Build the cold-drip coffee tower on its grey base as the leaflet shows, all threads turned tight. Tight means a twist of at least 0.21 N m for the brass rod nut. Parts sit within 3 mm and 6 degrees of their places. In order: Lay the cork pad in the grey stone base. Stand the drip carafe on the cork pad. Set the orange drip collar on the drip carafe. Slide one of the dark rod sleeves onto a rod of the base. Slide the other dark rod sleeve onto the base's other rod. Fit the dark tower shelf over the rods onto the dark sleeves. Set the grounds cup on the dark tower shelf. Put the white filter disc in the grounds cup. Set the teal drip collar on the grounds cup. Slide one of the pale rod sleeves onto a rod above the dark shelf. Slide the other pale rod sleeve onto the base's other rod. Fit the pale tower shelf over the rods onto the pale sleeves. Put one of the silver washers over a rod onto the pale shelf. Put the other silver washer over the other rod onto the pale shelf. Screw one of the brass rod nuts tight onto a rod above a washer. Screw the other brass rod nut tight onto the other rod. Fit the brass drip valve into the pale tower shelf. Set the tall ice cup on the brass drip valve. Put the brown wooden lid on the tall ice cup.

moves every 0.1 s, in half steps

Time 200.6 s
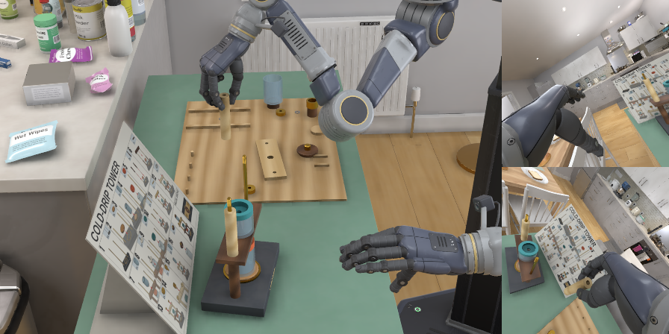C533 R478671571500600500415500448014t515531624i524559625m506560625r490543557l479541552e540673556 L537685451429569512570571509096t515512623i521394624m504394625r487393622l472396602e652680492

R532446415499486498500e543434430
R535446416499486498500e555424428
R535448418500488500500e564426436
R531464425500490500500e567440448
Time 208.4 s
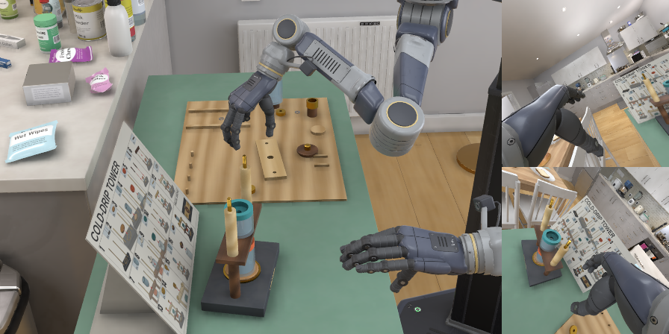C533 R492694572500600498413499450072t515503625i523590626m507590626r490540566l479539559e563672540 L538685451429569512570571509096t515512623i521394624m504394625r487393622l472396602e652680492

R517556595502516499500e481532525
R517556595502516499500e477532528
R517554595502516499500e474530531
R516554593500516500500e471530534
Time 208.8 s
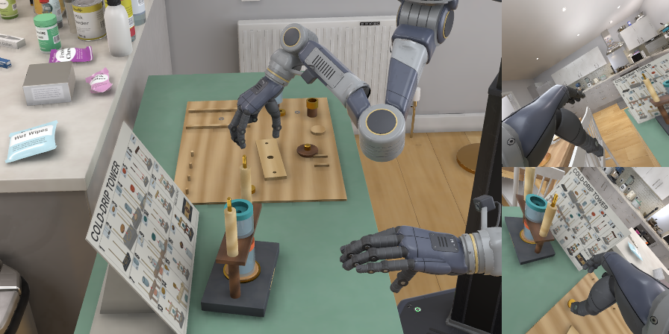C533 R495707593500600498408499461072t515503625i523590626m507590626r490540566l479539559e557679547 L538685451429569512570571509096t515512623i521394624m504394625r487393622l472396602e652680492

R515554594501516502500e470528537
R516554593503514501500e472528538
R516554593502514499500e469526543
R516554593500516500500
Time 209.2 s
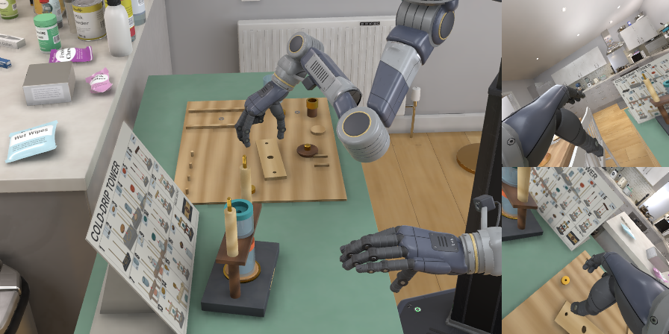C533 R498719614500600499404500472072t515503625i523590626m507590626r490540566l479539559e550685556 L538685451429569512570571508096t515512623i521394624m504394625r487393622l472396602e652680492

R517554595500516500500
R516554593502516499500
R516554593502516499500e473520554
R514556586501514502500e478518549
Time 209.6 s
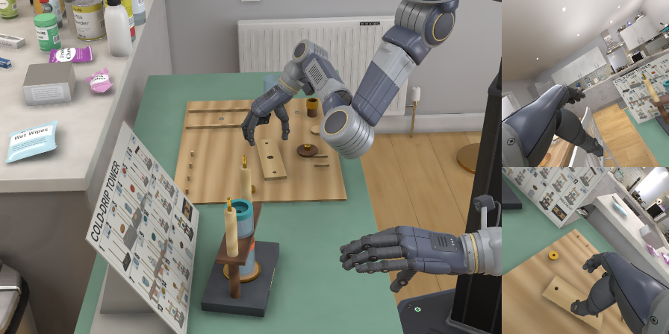C533 R501731634500600499401500484072t515503625i523590626m507590626r490540566l479539559e543691569 L537685451429569512570571509096t515512623i521394624m504394625r487393622l472396602e652680492

R512562572501512502500e490520543
R511560549502510499500e500518527
R508554525e507514510
R504536507
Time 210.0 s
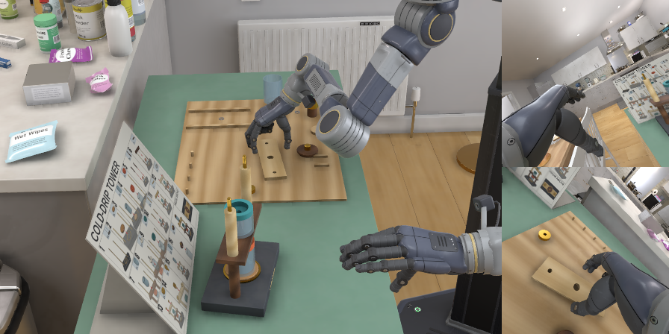C533 R503744643500600499401500489072t515503625i523590626m507590626r490540566l479539559e542695576 L537685451429569512570571508096t515512623i521394624m504394625r487393622l472396602e651680492

R503514501501500502500
hold
hold
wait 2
R501512502
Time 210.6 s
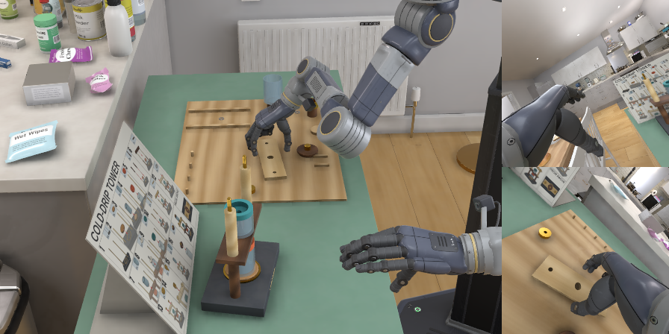C533 R503745643500600500401500489072t515503625i523590626m507590626r490540566l479539559e542695576 L537685451429569512570571508096t515512623i521394624m504394625r487393622l472396602e651680492

R501526502
R503530501
R503524501
R503514501
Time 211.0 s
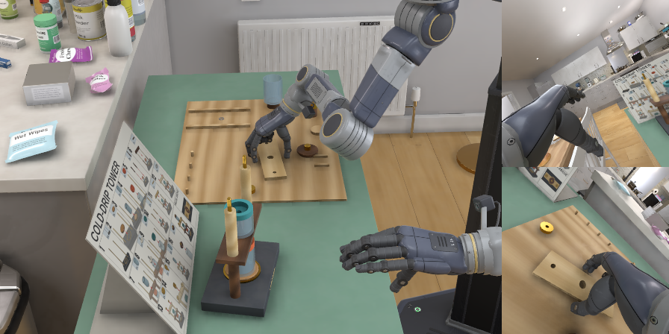C533 R503751643500600499401499489072t515503625i523590626m507590625r490540566l479539559e544697577 L537685451429569512570571508096t515512623i521394624m504394625r487393622l472396602e651680492

hold
hold
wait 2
Rt500504500i500496500m500495500
R502504499
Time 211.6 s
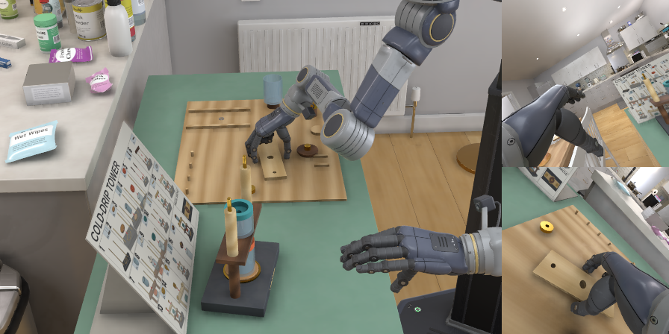C533 R503751643499600500401499489070t515504625i523588626m507589625r490540566l479539559e544697577 L538685451429569512570571509096t515512623i521394624m504394625r487393622l472396602e651680492

hold
Rt500504500i500496500m500495500
Rt500504500m500495500
Rt500505500i500496500m500495500
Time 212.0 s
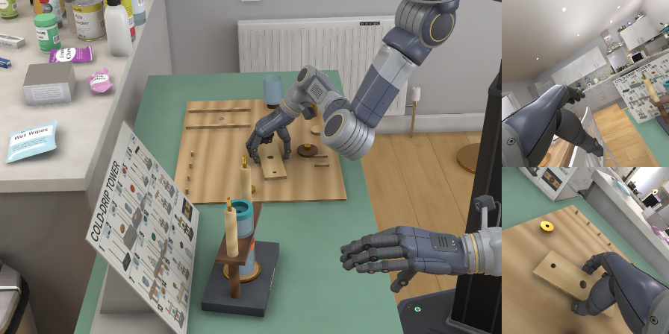C533 R503751643499600500401499489065t515505624i523584626m507584625r490540566l479539559e544697576 L538685451429569512570571509096t515512623i521394624m504394625r487393622l472396602e651680492

Ri500496500m500495500
Rt500505500i500496500m500495500
Rt500505500i500495500m500495500
Rt500505500m500495500
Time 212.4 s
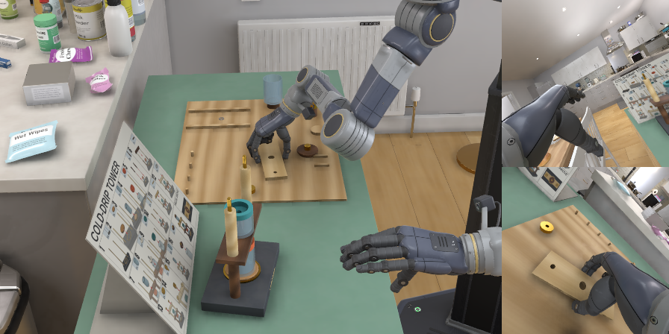C533 R503751643499600500401499489059t515507624i523582626m507580625r490540566l479539559e544697576 L538685451429569512570571509096t515512623i521394624m504394625r487393622l472396602e651680492

Rt500505500i500495500m500495500
Rt500506500i500495500m499500500
Rt501501500i500495500m500501500
Ri500495500
Ri500495500
Rt501505500i500498500m500498500
Rt501511500i500496499m500496499r500500497l500501498
Rt501515499i499494499m500494499l501500497
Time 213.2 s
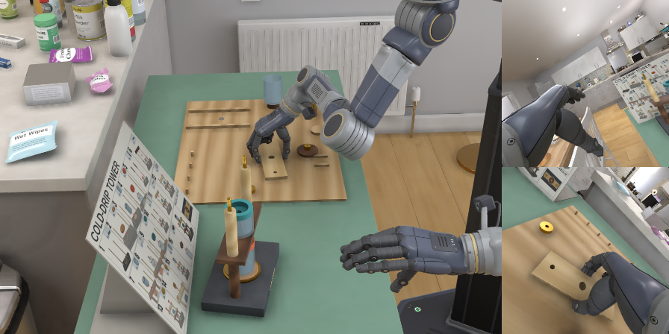C533 R502751643499600500401499489056t515508624i524579626m507579625r490540566l479539559e544697577 L538685451429569512570571509096t515512623i521394624m504394625r487393622l472396602e651680492

Rr500500497l501500497
R502500499i499493499m500494499r500500497l501501497
R503488501r500500497l501500498
R503468501r500500497l500500498e490488495
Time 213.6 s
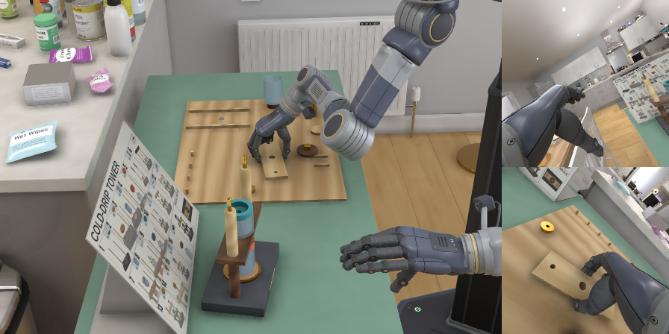C533 R503750643500600499401500489054t515510624i523578625m507578625r490540562l479540555e544697576 L537685451429569512570571509096t515512623i521394624m504394625r487393622l472396602e651680492

R501452502r500500497l500500498e486484494
R502448499e487488498
R504460501r500501497l500501498e491492499
R503482501
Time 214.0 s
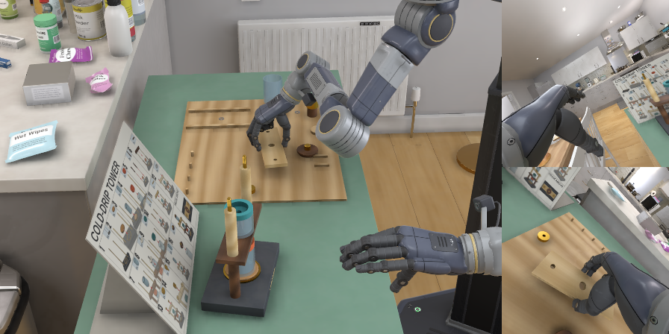C533 R503741643500600500401500489054t515510624i523578625m507578625r490540559l479540553e541694576 L537685451429569512570571509096t515512623i521394624m504394625r487393622l472396602e651680492

hold
hold
R503498501t500513499r500501499l500501499
R498486494t500512499i500494499
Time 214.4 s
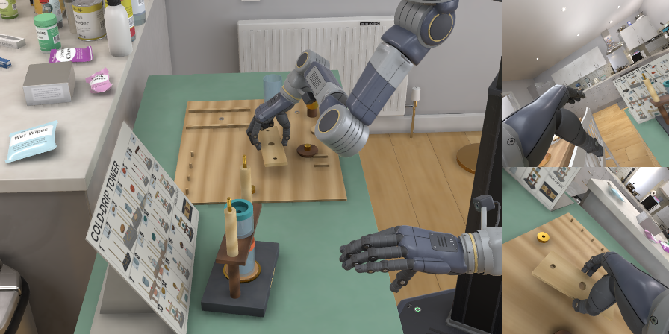C533 R503741643500600500401500489054t515510624i523578625m507578625r490541557l478541552e541694576 L537685451429569512570571508096t515512623i521394624m504394625r487393622l472396602e651680492

R490468482500502500500t500511499m499495499r500501499l500501499
R481448466500504500500t500510500i500495500r499501499
R475428453500504500500e495464456
R469416447500506500500t501510500e495456449
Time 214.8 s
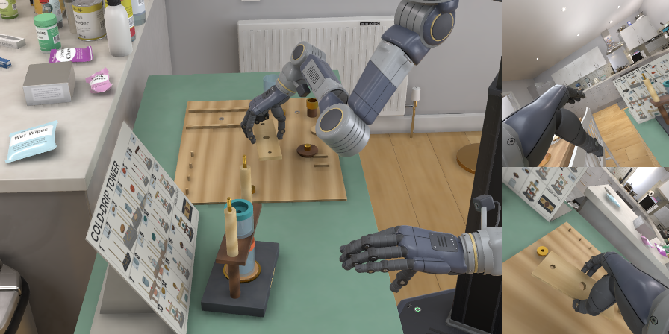C533 R498730636500600500400499491054t514509624i524578626m506578625r490542556l478542551e541689570 L537685451429569512570571509096t515512623i521394624m504394625r487393622l472396602e651680492

R468414445500506500500m500496499e499456450
R470414442500506500500t501509499l500500501e504458453
R469416441500506500500i500496499r500500501e508458451
R472418436500506500500e514458452
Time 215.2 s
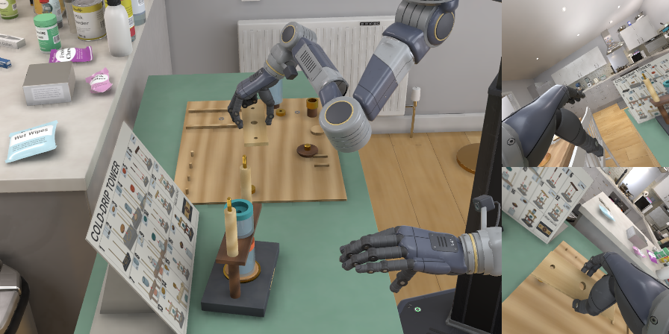C533 R491712623500600500400500496054t514509624i524578626m506578625r489543556l478542551e541680559 L537685451429569512570571509096t515512623i521394624m504394625r487393622l472396602e651680492

R474422431500506500500e521460454
R475426426500508500500t500509500e529462451
R478430421500508500500e534464454
R480434416500506500500e541470456
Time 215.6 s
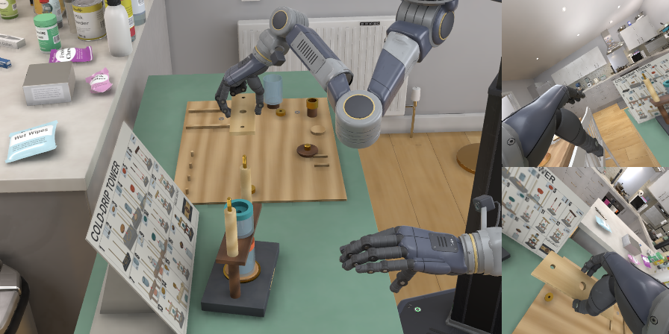C533 R485695607500600500400500502054t514509624i524578625m506578625r490542557l478542552e547672549 L537685451429569512570571509096t515512623i521394624m504394625r487393622l472396602e652680492

R483440413500506500500e544474459
R488446407498506501500e549480462
R493454404498506501500e553486467
R496462401500506500500e556490470
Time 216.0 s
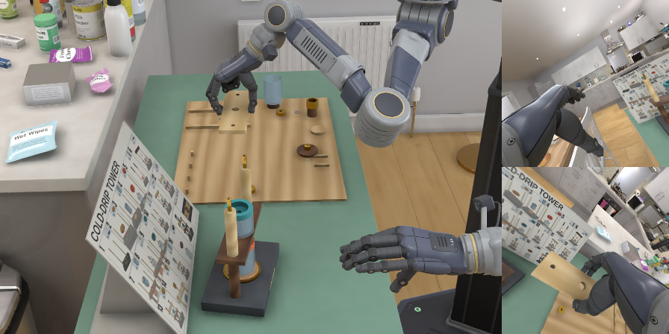C533 R481684586500600500400500507054t514509624i524578625m506578625r490542557l478542552e557667541 L537685451429569512570571508096t515512623i521394624m504394625r487393622l472396602e652680492

R500470398500506500500e555494475
R503476396500506500500e552498480
R505484396500506500500e550502485
R507488395498506501500e545500488
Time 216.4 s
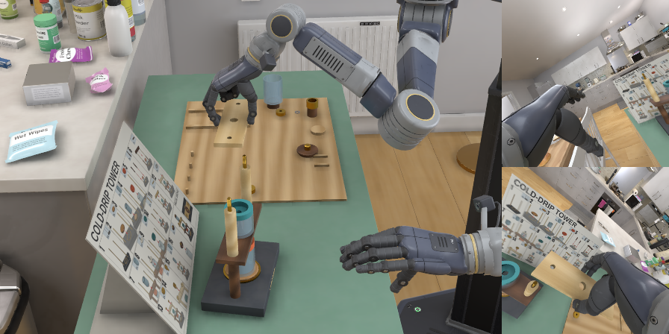C533 R481679563500600500401500512054t514509624i524578625m506578625r490542557l478542552e568666536 L538685451429569512570571509096t515512623i521394624m504394625r487393622l472396602e652680492

R509488395498506501500e539498490
R509488395500506500500e531492490
R509488395500506500500
R508496403498506501500
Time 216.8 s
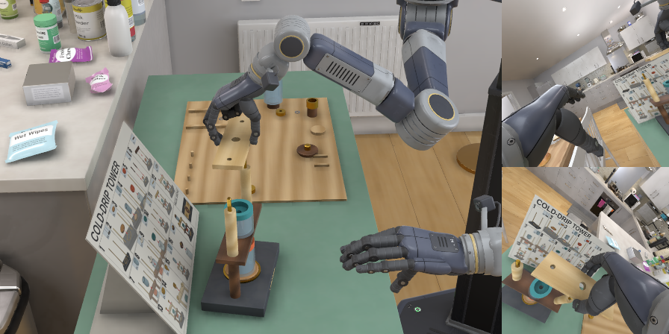C533 R483676539500600501401500516054t514509624i524578625m506578625r490542557l478542552e576665534 L538685451429569512570571509096t515512623i521394624m504394625r487393622l472396602e652680492

R506510419498504501500
R504524446
R503534476500502500500
R502530493
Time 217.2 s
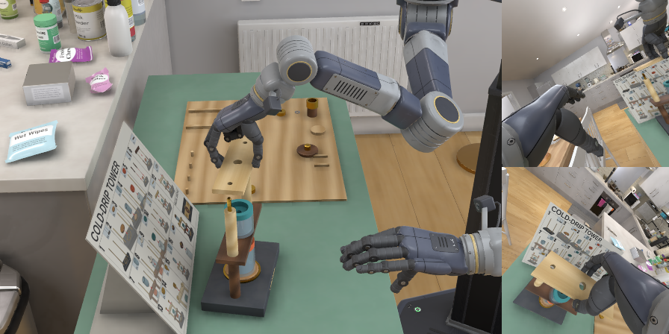C533 R484681526500600500402500519054t514509624i524578625m506578625r490542557l478542552e578667534 L538685451429569512570571509096t515512623i521394624m504394625r487393622l472396602e652680492

hold
hold
hold
hold
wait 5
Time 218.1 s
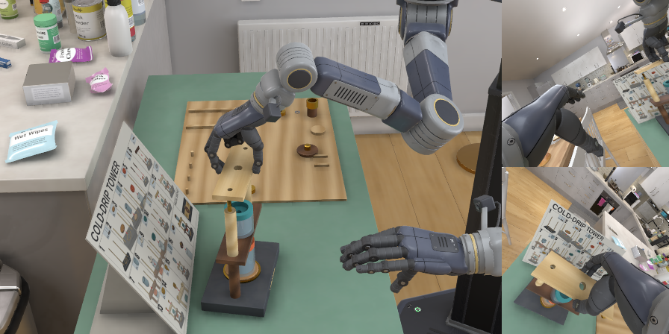C533 R484683526500600500402500519054t514509624i524578625m506578625r490542557l478542552e578668535 L538685451429569512570571509096t515512623i521394624m504394625r487393622l472396602e652680492

R501504504
R499510504502500499500
R499510504
R499510503
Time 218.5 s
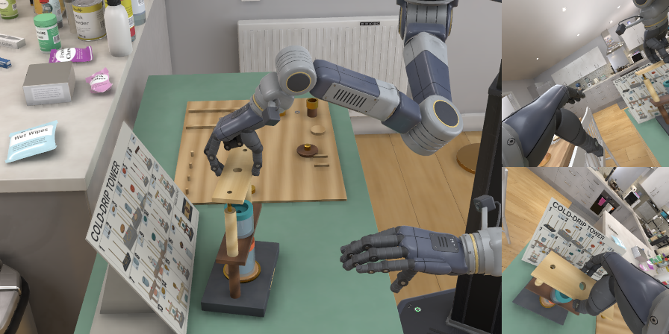C533 R483685526500600501402500519054t514509624i524578625m506578625r490542557l478542552e578669535 L538685451429569512570571509096t515512623i521394624m504394625r487393622l472396602e652680492

R501510502
R503508503
R503504503t502509500i499496500m501496500
hold
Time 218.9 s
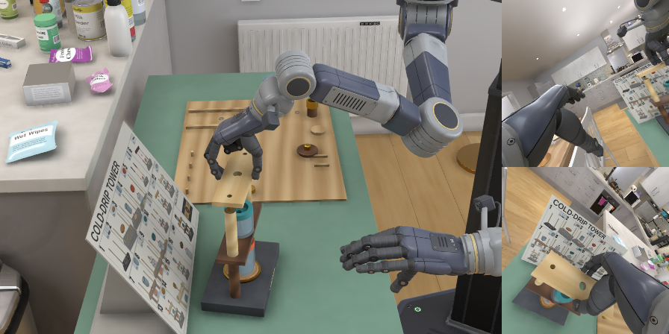C533 R483687527500600501402500519054t514509624i524578625m506578625r490542557l478542552e578670536 L538685451429569512570571509096t515512623i521394624m504394625r487393622l472396602e652680492

hold
hold
hold
R502504499t500513499i499492499m499493498l501499501
R502510499t501519498i499490499m499491498l501500500
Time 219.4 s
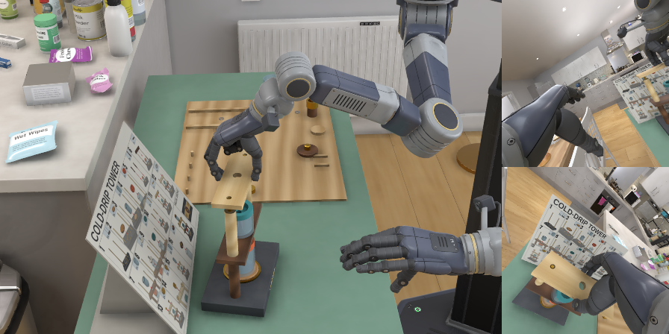C533 R483688526500600501402500519054t515510624i523578625m507578625r490542557l478541552e578670536 L538685451429569512570571509096t515512623i521394624m504394625r487393622l472396602e652680492

R501516502502498499500
R501520502t501520498i499490499m500491498r500501499
R501518502500500500500
R503512501l500500499e504502501
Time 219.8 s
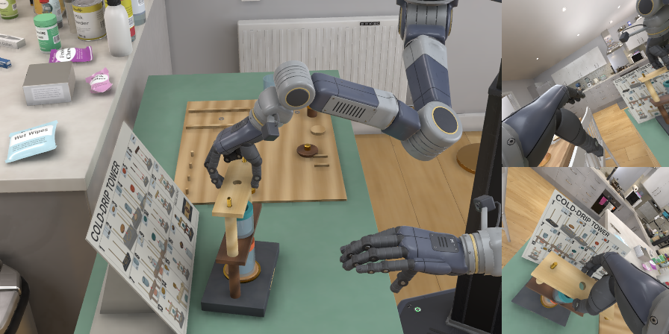C533 R483692526501600502402500518053t515510624i523578626m507578625r490543557l478542551e578673537 L538685451429569512570571509096t515512623i521394624m504394625r487393622l472396602e652680492

hold
R503500503
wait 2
Rt501515499i499493499m500493499
Rt500505500i500497500m500498500
Rt500499500i500501500m500501500
Rt500498500i500502500m500502500
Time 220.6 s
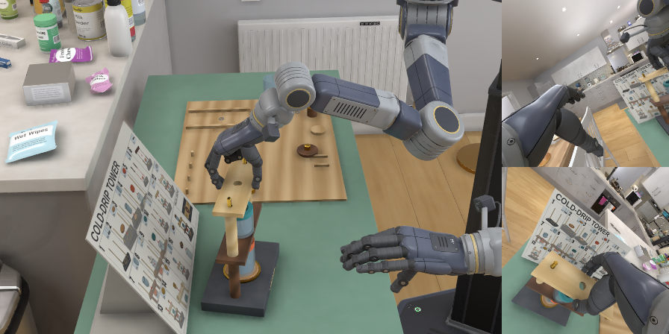C533 R483692527500600502402500519055t515509624i524579626m507579626r490543556l478542551e579672536 L538685451429569512570571509096t515512623i521394624m504394625r487393622l472396602e652680492

Rt500497500i500503500m500503500
Rt500496500i500504500m500504500
Rt500494500i500509500m500509500r500498503l501499504
Rt500498500r500499503l500499503
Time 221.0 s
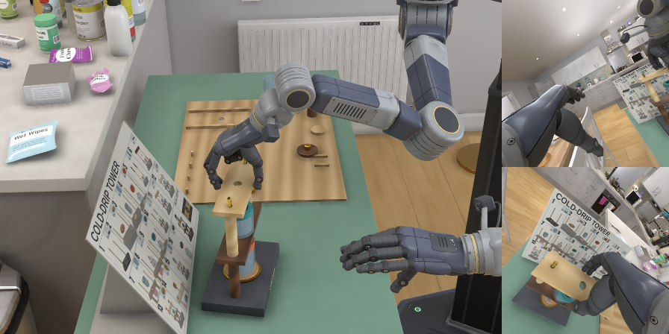C533 R483693527501600502402500518065t515504624i524584626m507584626r490543557l478541552e579672536 L538685451429569512570571509096t515512623i521394624m504394625r487393622l472396602e652680492

Rm499505500r500498506l501498506
Rr500499503l500499503
R501496502r500500502l500500503
R501480502r500500502l500500502
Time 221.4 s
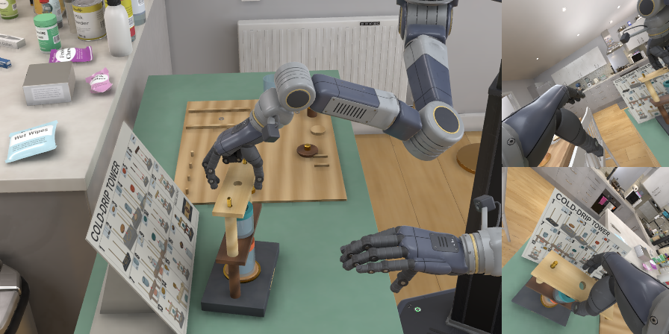C533 R483692527500600502402500519070t515504624i524589626m506589626r490541562l478540557e579672536 L538685451429569512570571509096t515512623i521394624m504394625r487393622l472396602e652680492

R503464501
R503452501r500500502
R503448501r500500502l501500501
R503450501
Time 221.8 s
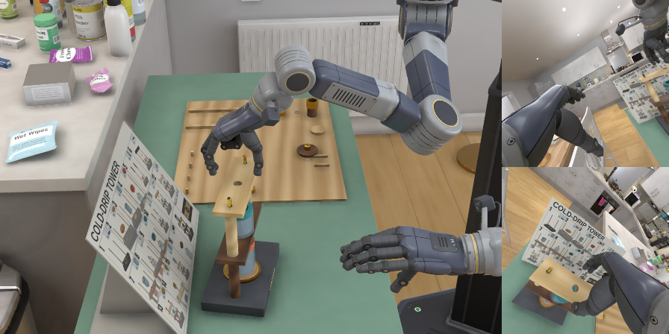C533 R483683526500600502402500519070t515504624i524589626m506589626r490541564l478539558e577667535 L538685451429569512570571509096t515512623i521394624m504394625r487393622l472396602e652680492

R501458502
R501476504r500499501l500500501
hold
hold
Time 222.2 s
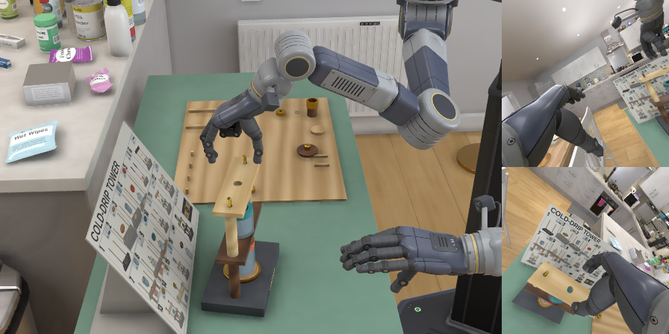C533 R483678527500600502402500518070t515504624i524589626m506589626r490540566l478539560e576664534 L538685451429569512570571509096t515512623i521394624m504394625r487393622l472396602e652680492

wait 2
Ri500501500m500499500
Rt500496500i498505500m499488497
Rt500490500i495511500m499465480
Rt501486499i494513499m500459462
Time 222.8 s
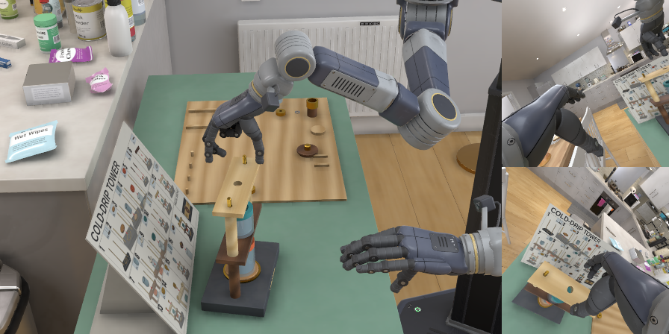C533 R483678527500600502402500518069t515497625i520598626m505562613r490540566l478539560e576664534 L538685451429569512570571509096t515512623i521394624m504394625r487393622l472396602e652680492

Rt501488499i494510498m501471459
hold
hold
Rm500499494
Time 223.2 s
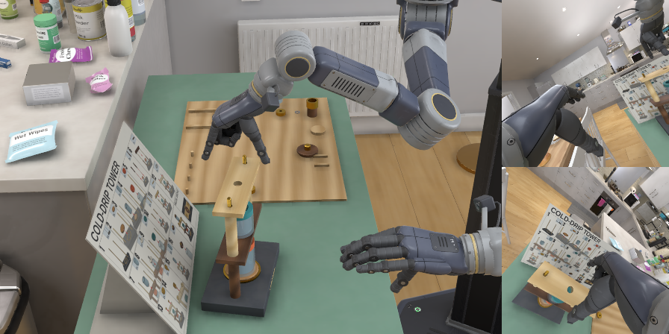C533 R483678527500600502402500519071t515488623i516604624m506543579r490540566l478539560e576664534 L538685451429569512570571509096t515512623i521394624m504394625r487393622l472396602e652680492

Rm500500495
R502502514t499508501i499492501
R506510534500502500500t499511501i499488501e507508502
R508520560500504500500t500514500i500488500e512518505
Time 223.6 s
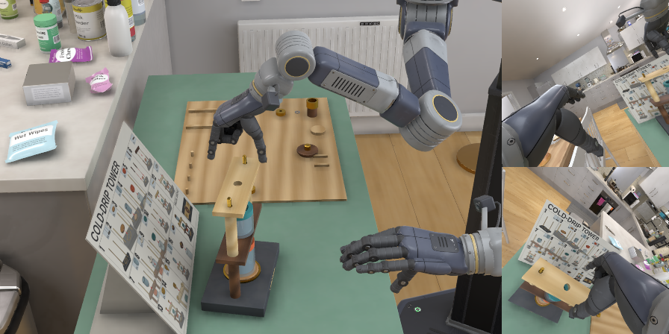C533 R484680531501600502402500519056t515497624i515593627m506543574r490540566l478539560e577665534 L538685451429569512570571509096t515512623i521394624m504394625r487393622l472396602e652680492

R511530582498506501500t500512495e511530509
R511536597500506500500t500512489i500491488e508538512
R511536601500504500500t501512484i501488482e502536514
R509536602500506500500t501510487i501490484e497534516
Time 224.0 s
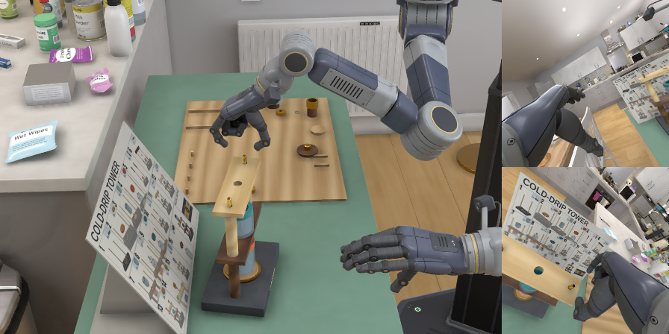C533 R486687552500600501403500523032t516514611i516579611m506543574r490540566l478539560e578673537 L538685451429569512570571509096t515512623i521394624m504394625r487393622l472396602e652680492

R508536600500506500500t501513493i501491493e492530515
R506536601500506500500i501490499e486526515
R504536601500506500500t501504499i501495500
R502536602500506500500i500496500
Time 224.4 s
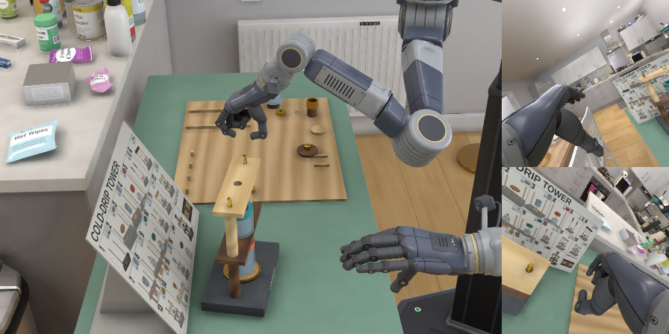C533 R487696574500600501404500528018t517523607i517570608m506543574r490540566l478539560e575679540 L538685451429569512570571509096t515512623i521394624m504394625r487393622l472396602e652680492

R500536602500506500500i500498500
R500536601500506500500t500501500
R498536601500506500500t499500500
R496536602501506502500t500503499i501496498m500500499r500500499l501500499e456516526
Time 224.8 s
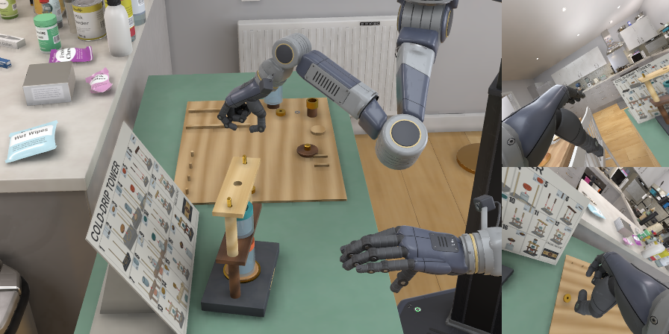C533 R486704596500600501405500532017t517523606i517568608m506543574r490540566l478539560e567684546 L538685451429569512570571509096t515512623i521394624m504394625r487393622l472396602e652680492

R494536600501506502500t500503500i500499500m500501500r500501500l501500500
R493536599500506500500t500502500i500498500m500500499r500500499
R491534599500506500500i499502501m500500501r500500501
R489534600500506500500i500501500
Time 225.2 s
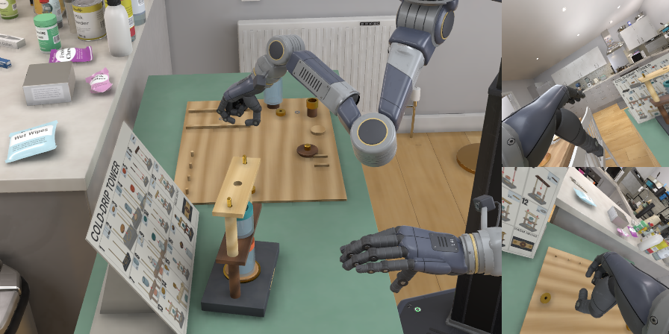C533 R484712618501600501407500536014t517526606i517567608m506543574r490540566l479539560e555687554 L537685451429569512570571509096t515512623i521394624m504394625r487393622l472396602e652680492

R487534600500506500500
R485534601501506502500e447506552
R485534599501506502500e448502556
R485534599501506502500e452502561
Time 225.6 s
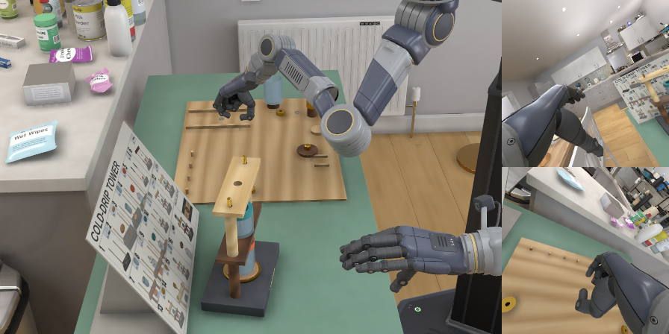C533 R480720640501600500408501540014t517526606i517567608m506544575r490540566l479539560e542688566 L537685451429569512570571509096t515512623i521394624m504394625r487393622l472396602e652680492

R485532599501506502500e456502566
R482532598501506502500e458498567
R482532598501506502500e461496571
R485532599501506502500e466494573
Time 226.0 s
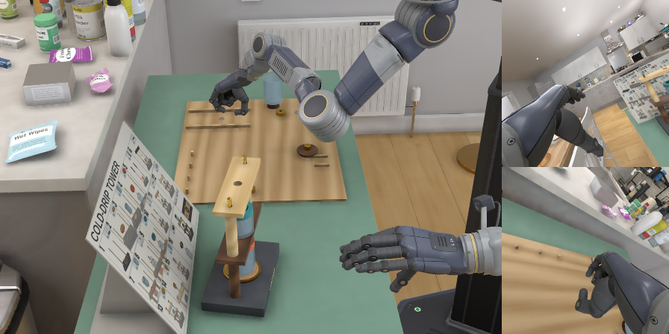C533 R476728662501600500410501544014t517526606i517567608m506544575r490540566l479539560e532688582 L537685451429569512570571508096t515512623i521394624m504394625r487393622l472396602e652680492

R485532599501506502500e469492577
R482532598503506501500e475490581
R482532598503506501500e480488584
R482532598501506502500e484484589
